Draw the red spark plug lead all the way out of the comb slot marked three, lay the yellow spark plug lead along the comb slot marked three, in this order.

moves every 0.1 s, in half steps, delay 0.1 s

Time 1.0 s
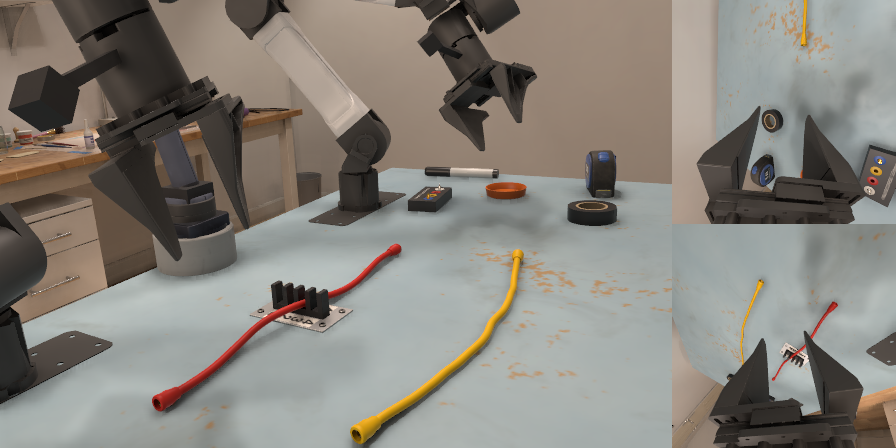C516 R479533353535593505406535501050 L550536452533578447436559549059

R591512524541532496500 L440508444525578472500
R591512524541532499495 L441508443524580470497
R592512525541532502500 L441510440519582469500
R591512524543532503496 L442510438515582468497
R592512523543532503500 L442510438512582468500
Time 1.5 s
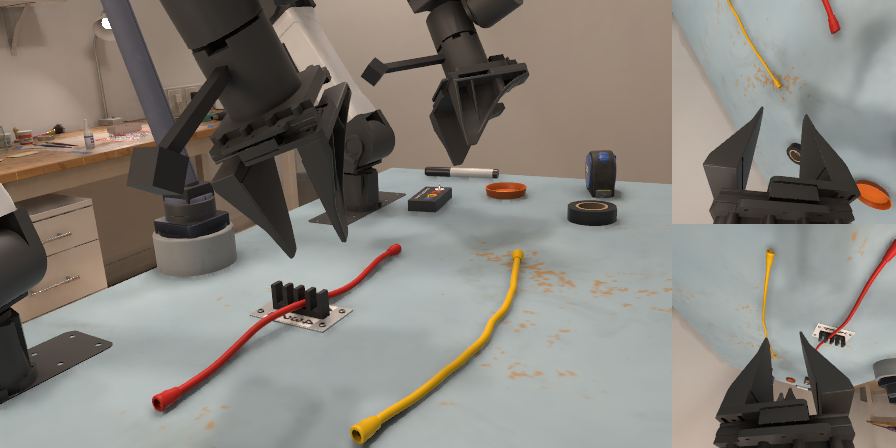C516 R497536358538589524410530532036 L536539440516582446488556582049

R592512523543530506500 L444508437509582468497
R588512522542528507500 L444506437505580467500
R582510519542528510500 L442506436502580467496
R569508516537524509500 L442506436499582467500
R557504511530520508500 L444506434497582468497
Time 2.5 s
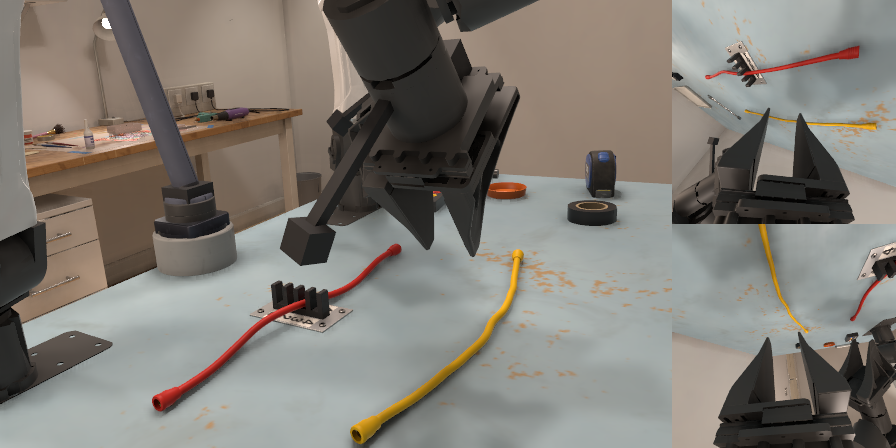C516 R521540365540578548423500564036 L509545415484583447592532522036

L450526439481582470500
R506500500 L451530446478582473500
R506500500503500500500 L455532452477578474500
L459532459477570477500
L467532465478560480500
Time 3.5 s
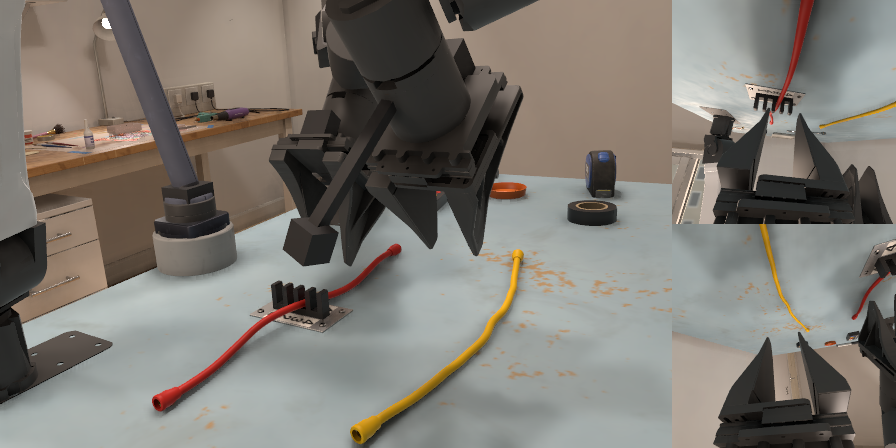C516 R521540365540578548423500564036 L496556401465578448583500444036

hold
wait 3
L492520503
L490530505
L492536506
L495532506
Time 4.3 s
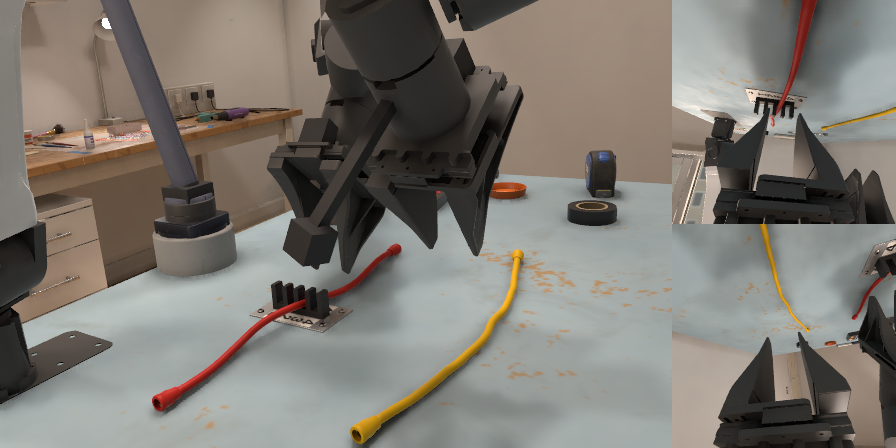C516 R521540365540578548423500564036 L496558401465578448582499443036

L495528503
L495524503501504501492
L496522502
L497522503501502501492
L496522504
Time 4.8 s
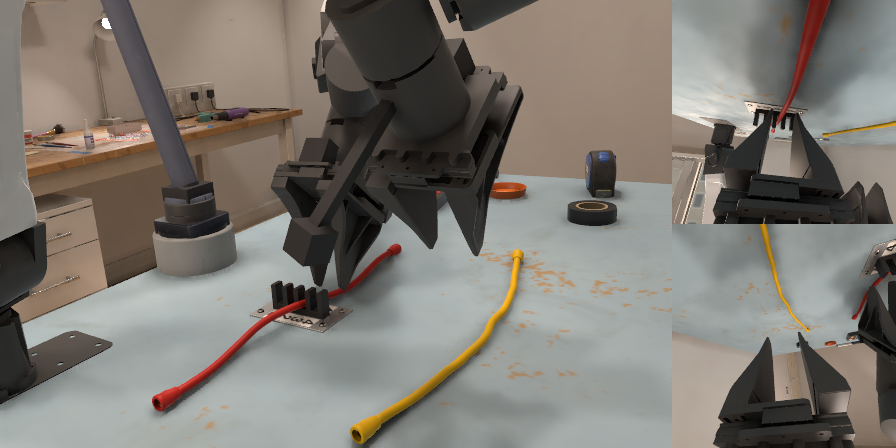C516 R521540365540578548423500564036 L495562401464578448582500443020

L496522504
hold
L495512503
hold
L497510503503502500480
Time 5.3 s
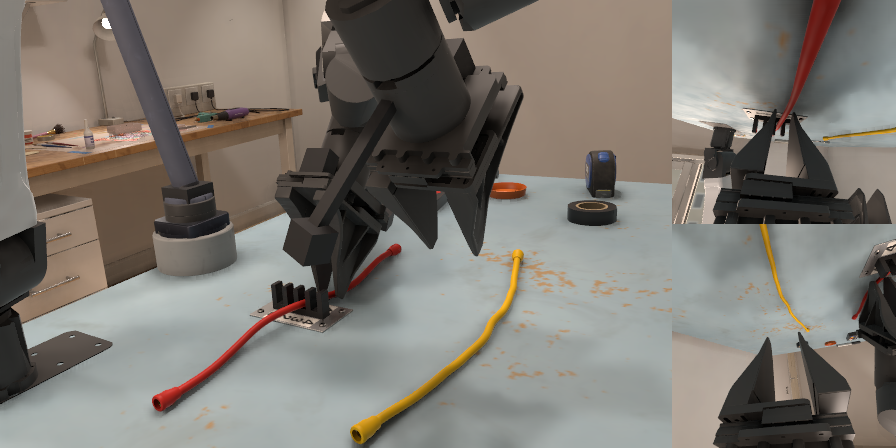C516 R521540365540578548423500564036 L495564401464578448582500443020

hold
hold
hold
hold
hold
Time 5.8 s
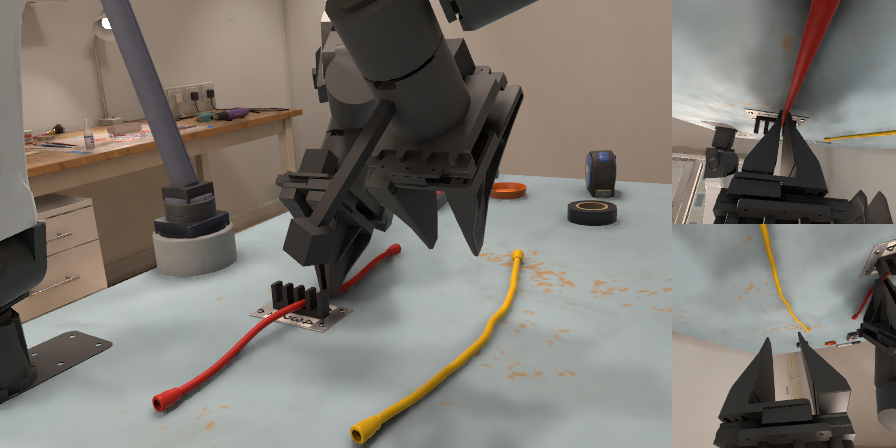C516 R521540365540578548423500564036 L495565402463578449582500442006

hold
L501496501
L501482501
L501454501
L501420499
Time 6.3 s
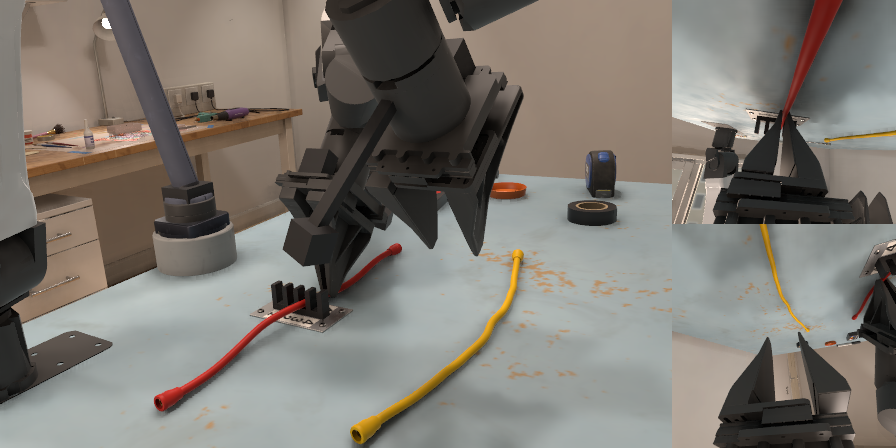C516 R521540365540578548423500564036 L495564402463578450582501442006

L501384496496502499500
L499362499494506498500
L492354509494508498500
L486356522497510497500
L475364547499512499500
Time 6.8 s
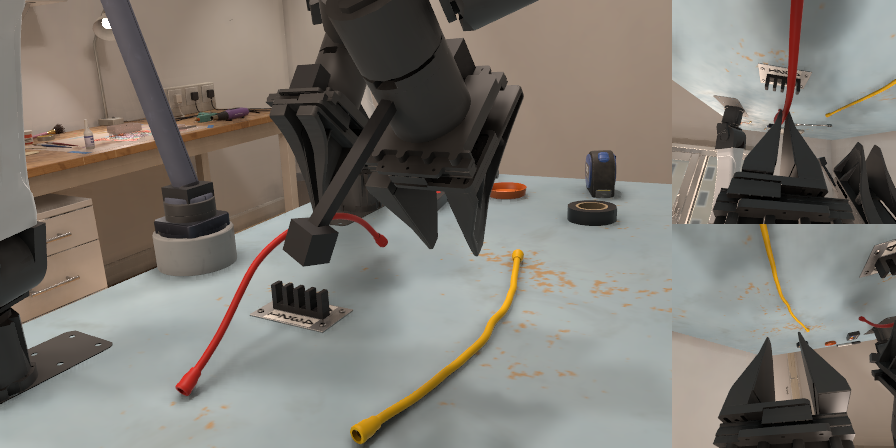C516 R521540365540578548423500564036 L494538404463579451580500440006

L466376566499512499500
L459398586499512499500
L455416593499510499500
L463440582499508499500
L473460561499506499500
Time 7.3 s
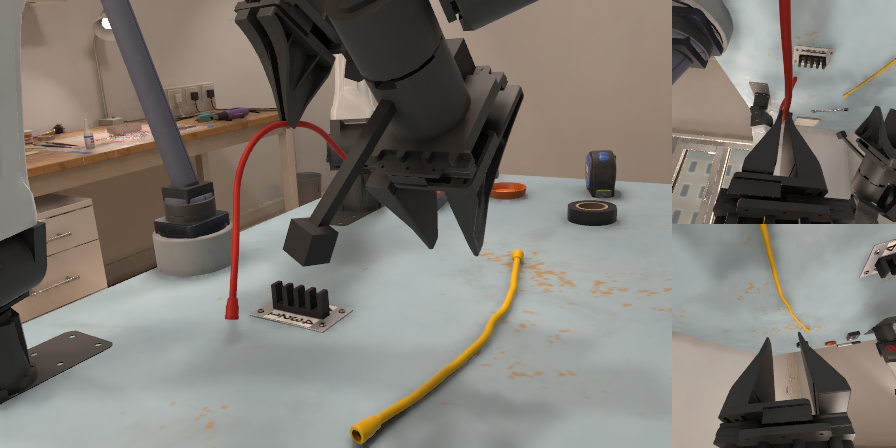C516 R521540365540578548423500564036 L486520420459580455574501433006

L484474534
L491482516
hold
hold
hold
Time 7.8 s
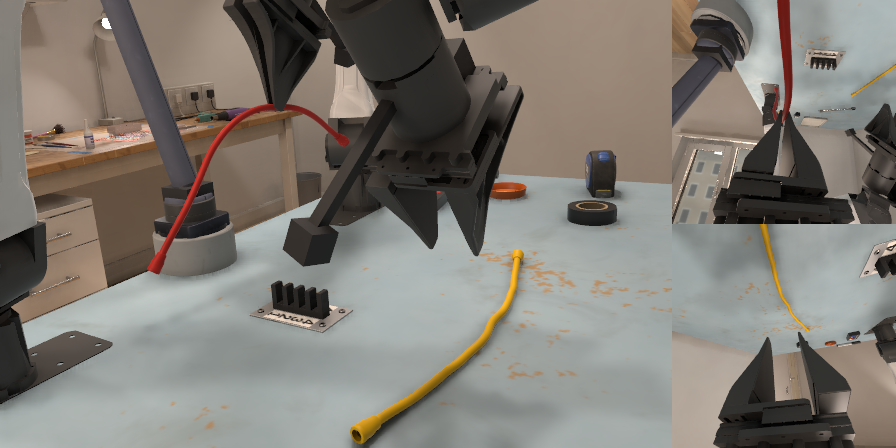C516 R521540365540578548423500564036 L484518425459580457573501432006

hold
hold
hold
L505512507
L511540512
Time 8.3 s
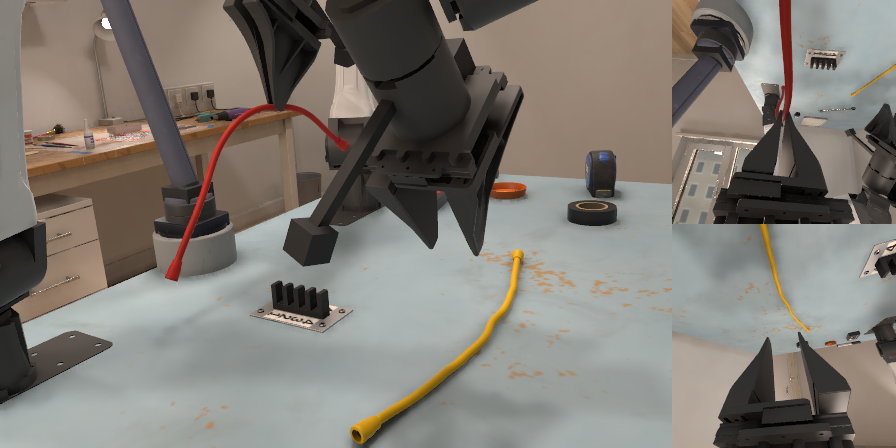C516 R521540365540578548423500564036 L484518425459580456573501432006

L518580522
L526610525
L526624528
L524628527500500500500
L517624523
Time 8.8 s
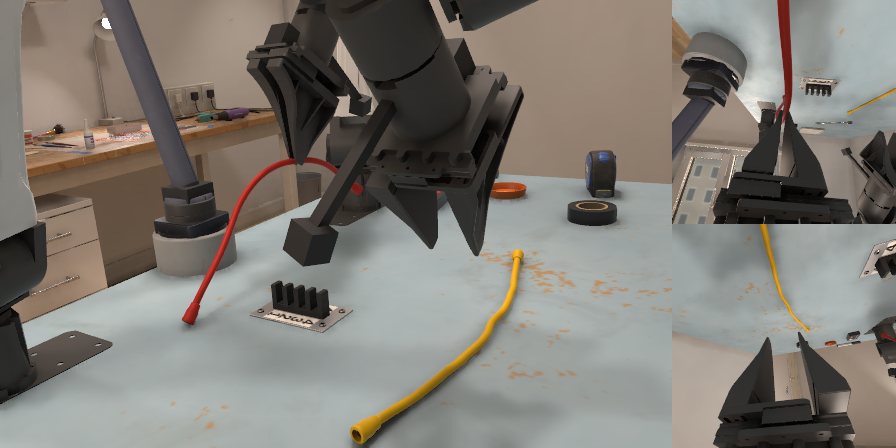C516 R521540365540578548423500564036 L489539430460580456574500432006

L514618518
L508600512
L505580507
L500558503
L499544504501502501500
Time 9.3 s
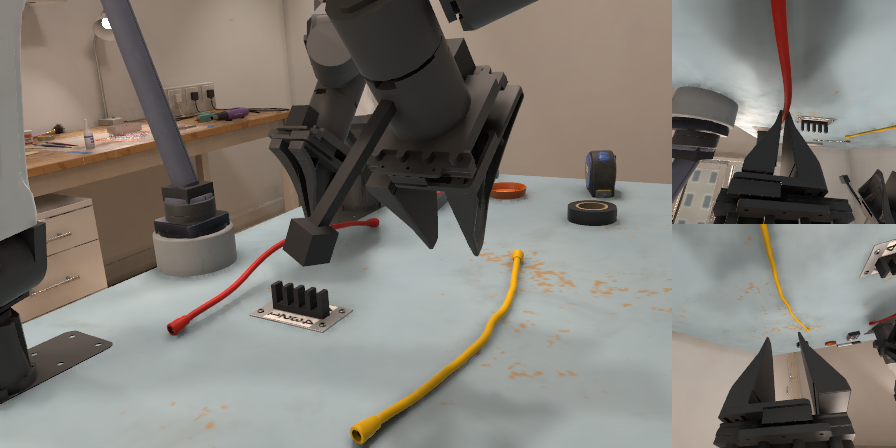C516 R521540365540578548423500564036 L491559432460580455574499433006

L499532504
L500524503501502501524
L499516501
hold
hold
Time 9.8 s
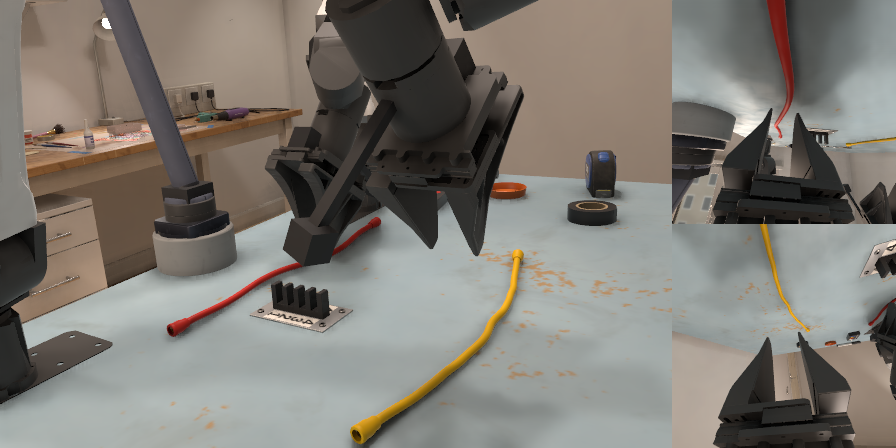C516 R521540365540578548423500564036 L491563432460580456574500432030

hold
hold
hold
hold
hold
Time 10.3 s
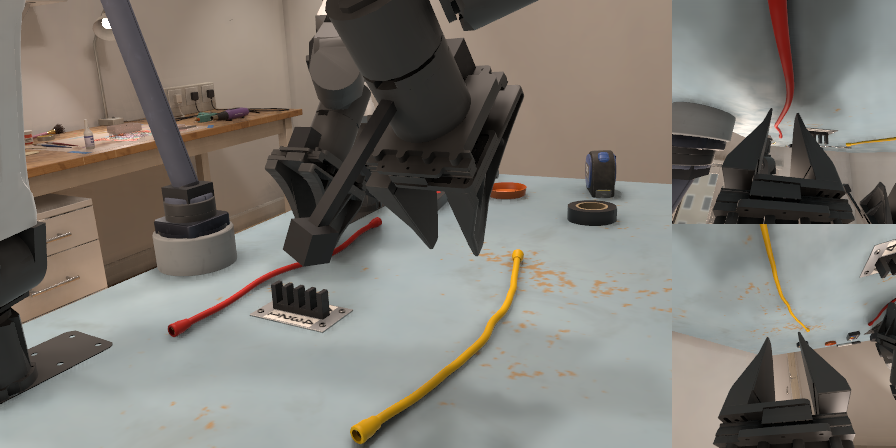C516 R521540365540578548423500564036 L491563432460580456574500432030

hold
hold
hold
hold
hold
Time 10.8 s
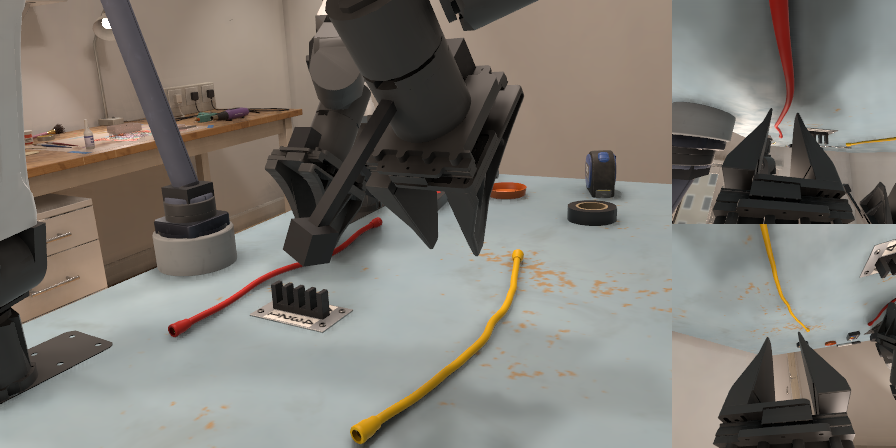C516 R521540365540578548423501564036 L491563432460580456574500432030

R503514500 L498494493499498501500
R503530500 L500478482499494501503
R500552500 L507452458499490501500
R497570500 L521428434497486500500
R496578502 L550422416497482500500
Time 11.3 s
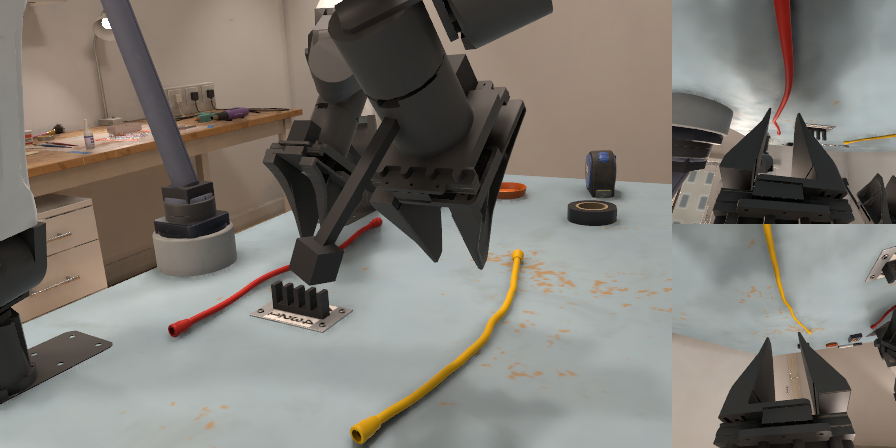C516 R522544365541578548423502564036 L491559429461580455576501435033

R496576502 L578434414497480500500
R497562500 L604452418499480501500
R499548501 L616468421499482501503
R499532501 L626482421499484501500
L629494424497484503500
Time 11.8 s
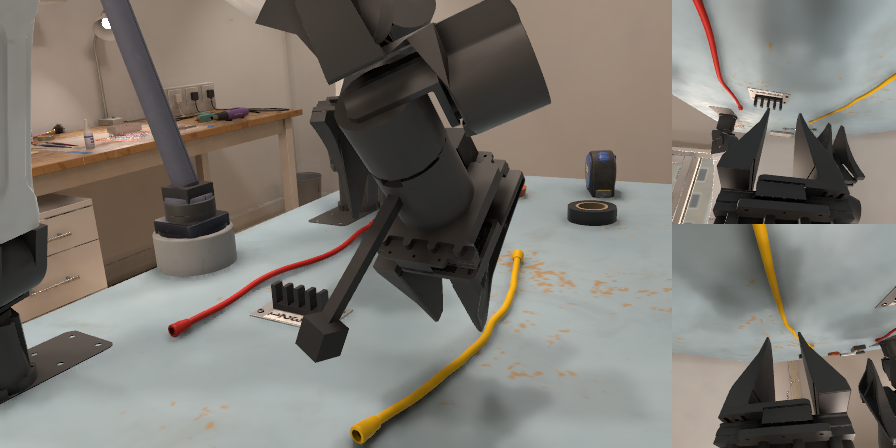C516 R522557365541578548423501564036 L512547410468579448585499447036

L627512428497484503500
L619528435497484503500
L596544443497484503500
L575552449497486503500
L550546461496490502500
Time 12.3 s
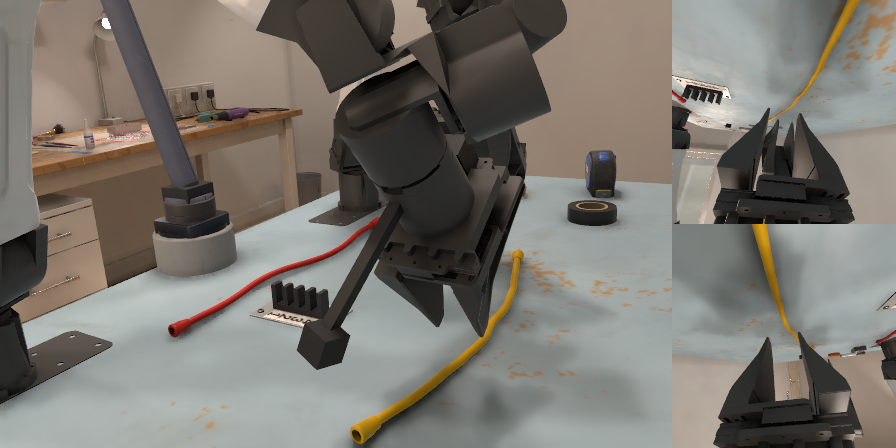C516 R522557365541578548423501564036 L534552398474578444591500458036

L531534471
L516518479496498502500
hold
hold
hold
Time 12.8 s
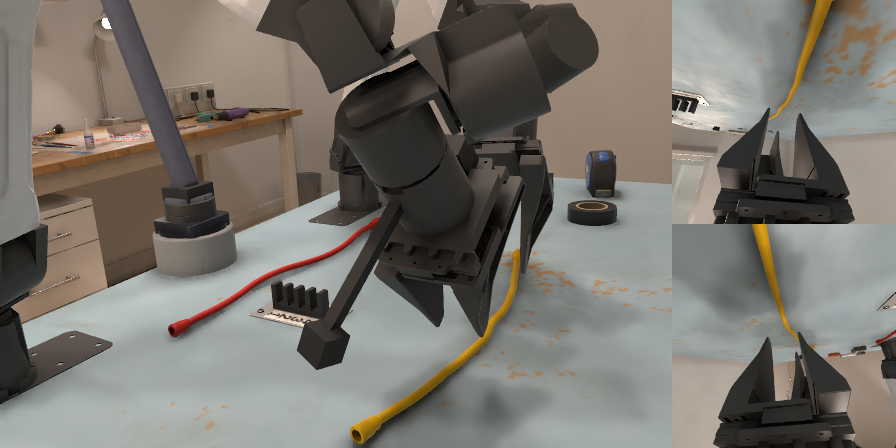C516 R522557365541578548423501564036 L538558394475578442592500460036

hold
R495520503 L508508494
R493528505 L512516495
R493532505 L512522495
R496530504 L510526498
R499526504 L503528500
R497524503 L500528503
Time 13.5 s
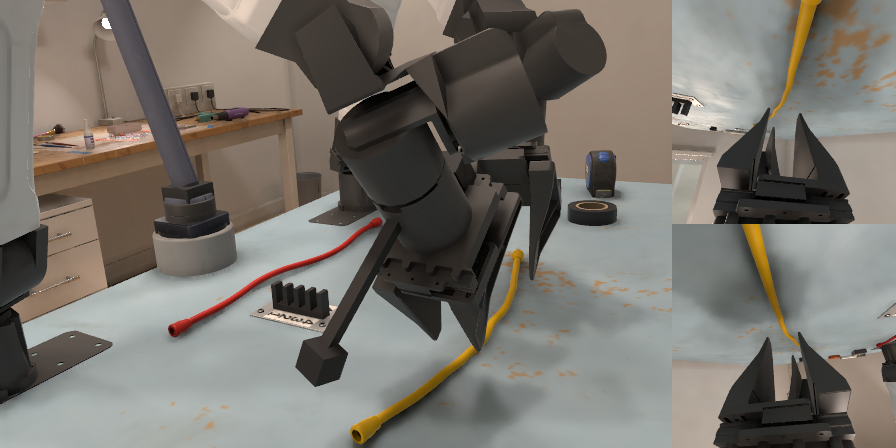C516 R522561365541578548423501564036 L540560393476577441592499461036

R496522502 L497526503
R495520503503500503492 L497524503500502503492
R495520506 L497522503
R495518506503500503488 L499520501501502501486
R496518502 L499518501501500501500
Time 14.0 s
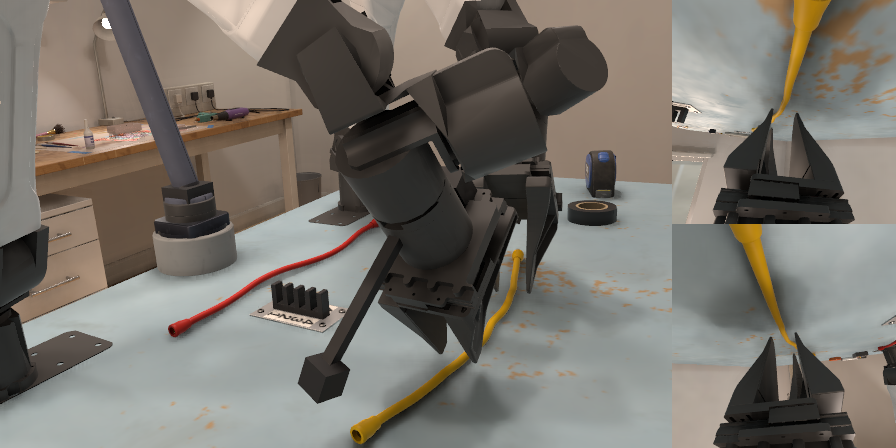C516 R522563365541578548423501564028 L540564393475577441592499461028

R497518503 L499518501
hold
hold
L499514504
R495510503501500501480 L499514504501500501480
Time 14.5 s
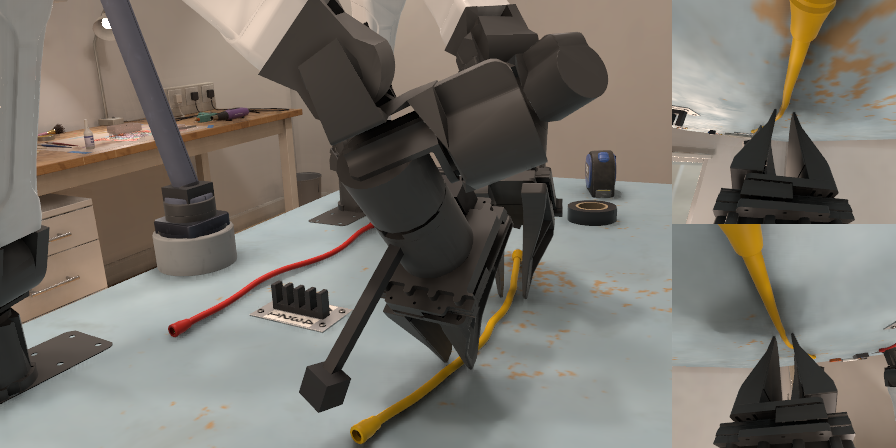C516 R522564365541578548423501564020 L540565393475577441592499461020

hold
L497512503
R503510497
hold
hold
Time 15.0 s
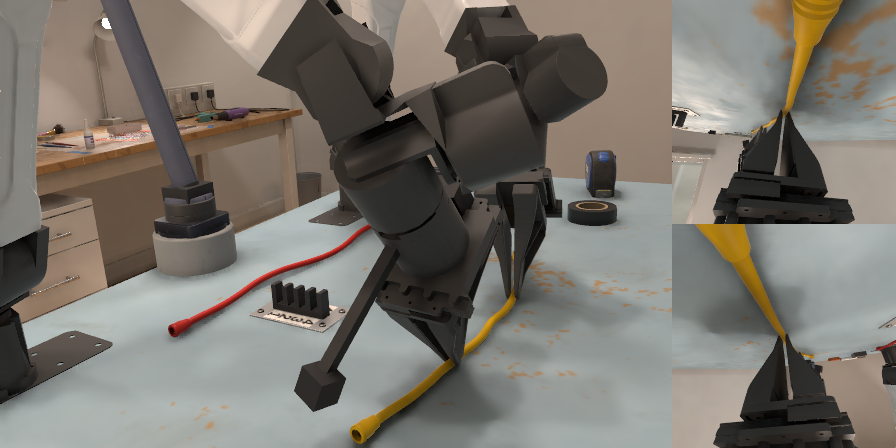C516 R521565366540577549423499564006 L540565393475577441592499461005

R504498496 L499500504
R504484496 L499484504
R504452498 L497452503501502501500
R497418500499498499500 L492418503
R479392503 L478392507499504499500
R454388513498494496500 L454388516497508497500
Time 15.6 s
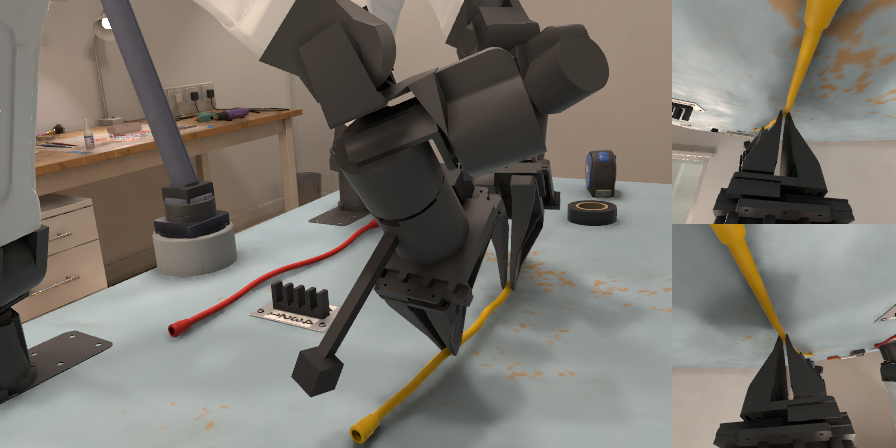C516 R520558366539578550423498564006 L539559394473577442591501460005

R423418520497492497500 L424418526499510499500
R403452529499492499500 L399456536501510499500
R386480538499492499500 L385486540501510499500
R378498544500490500500 L378502544503510500500
R378508544500490500500 L381510541500510500500
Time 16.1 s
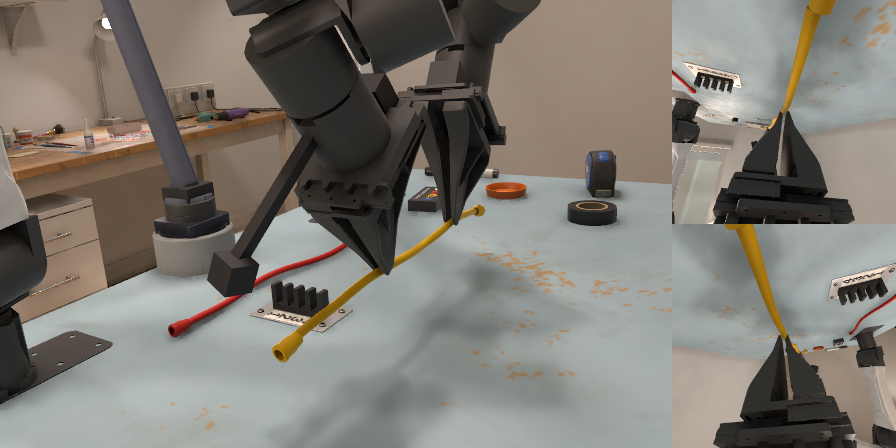C516 R503545371538577550420500560006 L521546399470577444588500453005

R382516540500490500500 L385514537499510499500
R400530534500490500500 L404524530499508499500
R420540528500492500500 L425532522499508499500
R449542519 L454534513
R475534510500496500500 L476526506
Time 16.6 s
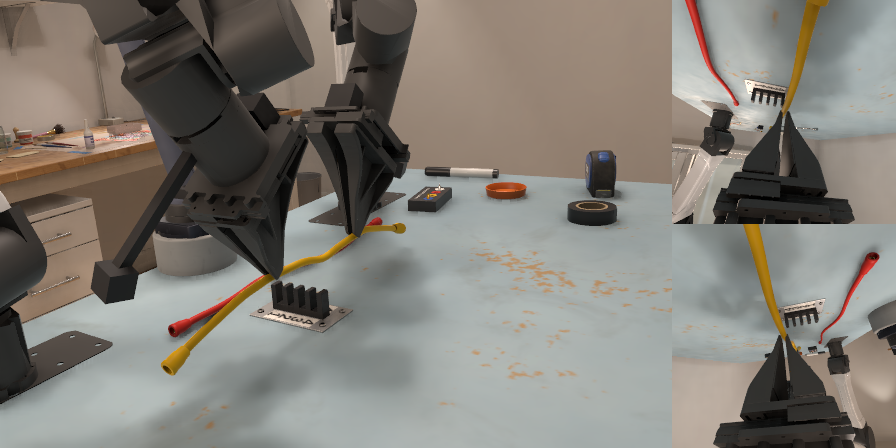C516 R483549378535578552417500556006 L501551406466578447585501447005

R493522505 L492514501
hold
R499506501 L499502499497500500500
L499502499
hold
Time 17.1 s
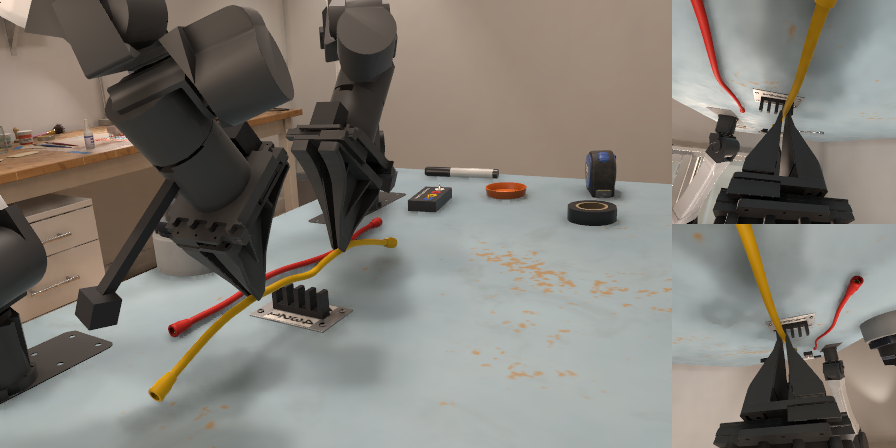C516 R480553379534578553417499555006 L498554407465577447584501446005

hold
hold
R497510503 L497508500
R495518503 L495516503
R493526505 L495522503
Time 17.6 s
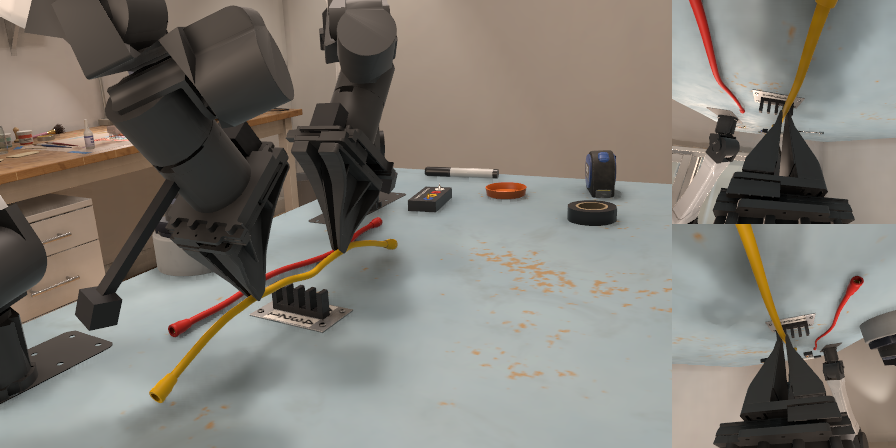C516 R480553379534578553417499555006 L498555407465577447584500446005

R496528504 L496526502
R499530504 L499530501
R499532504 L500536503
R499534504 L500536503
R500532503 L499532501
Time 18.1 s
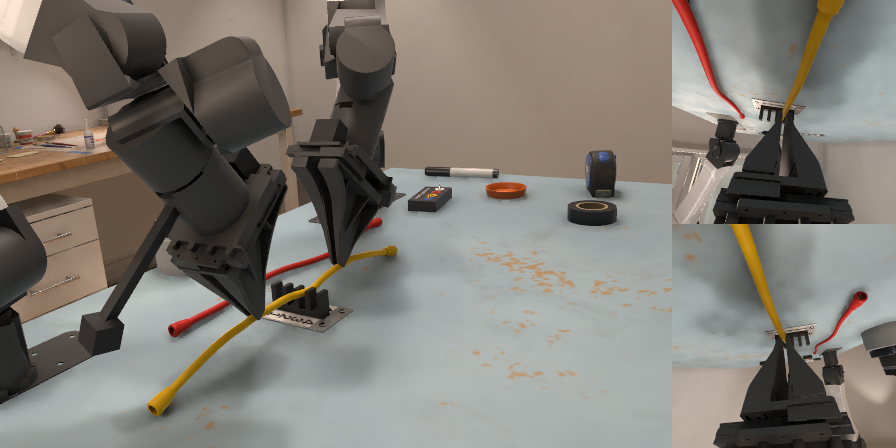C516 R479558379535577553416500555006 L498559408465577446584500446005

R499528501 L499526501
R499524501 L500522500
hold
hold
hold
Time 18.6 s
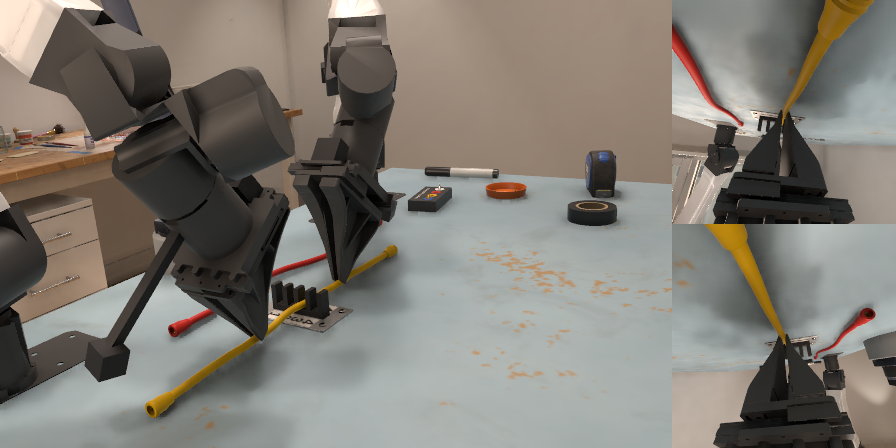C516 R479563379535577553416500555006 L498563408465577446584500446005

hold
hold
hold
hold
hold
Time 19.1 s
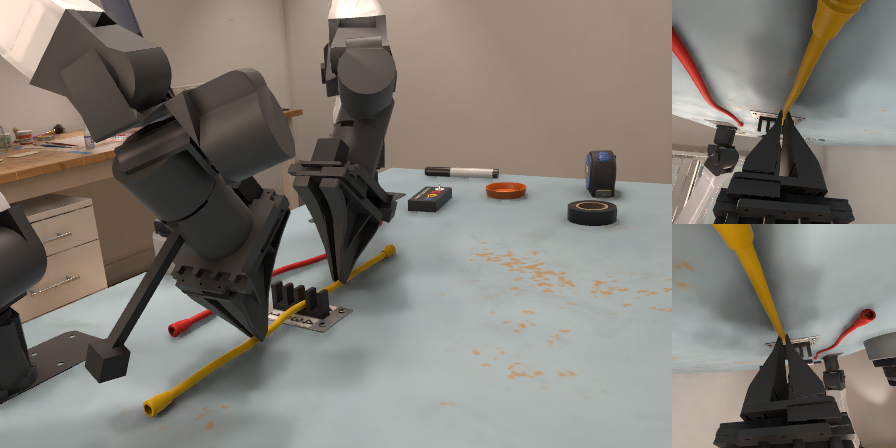C516 R479563379535577553416500555006 L498563408465577446584500446005

hold
hold
R499506501500500500524 L500508500500500500525
hold
L499508501
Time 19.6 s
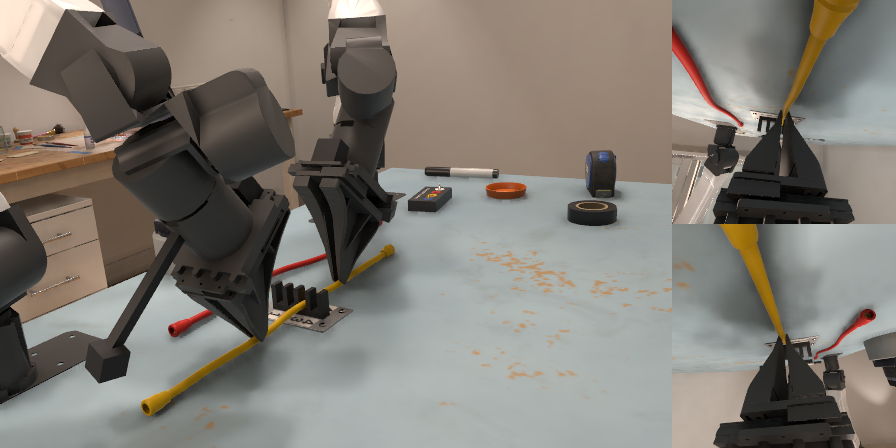C516 R479563379535577553416500555006 L498563408465577446584500446008

hold
R499504501500500500503
R497496500 L500498503
R494480500499500501514 L500484503503500500517
R491450495 L501454511
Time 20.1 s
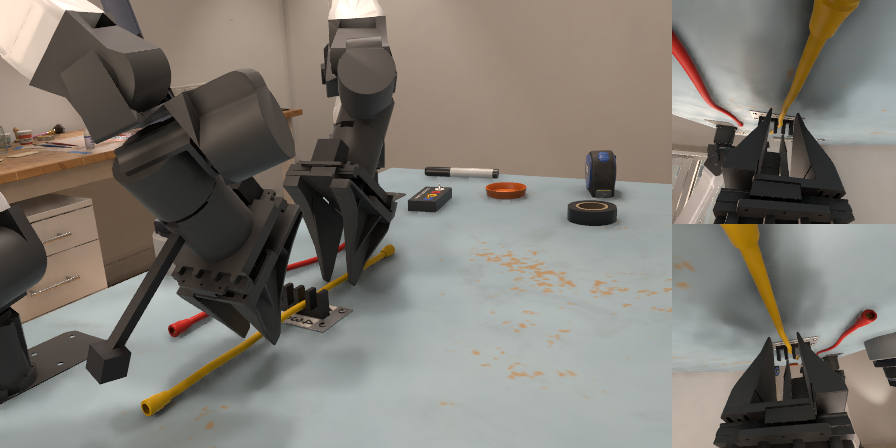C516 R479563379535577553416500555043 L498563408465577446584500446030

R492412482499500499514 L510416516499500499529
R491386471 L516384522
R486378461501500496514 L522374527493500499514
R479394463 L522392530
R481420470 L517418526499500501500
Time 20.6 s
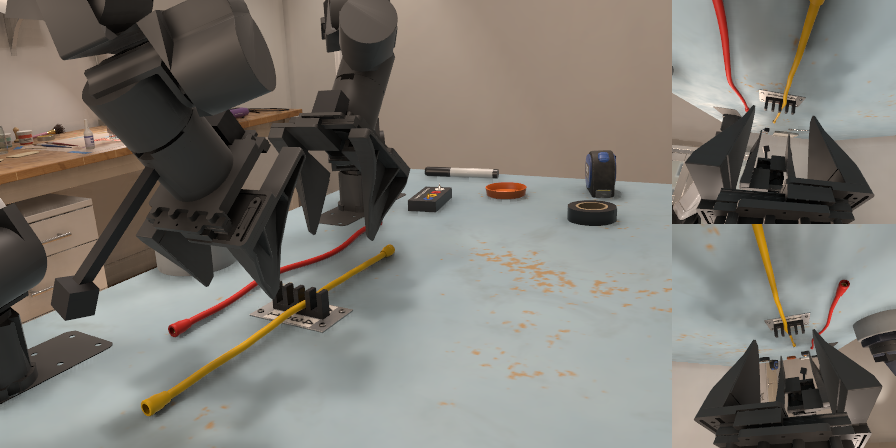C516 R476545374534578552416500555075 L500546413466577446584500446075

R486448482 L511448518
L505468510
hold
R503488500
hold
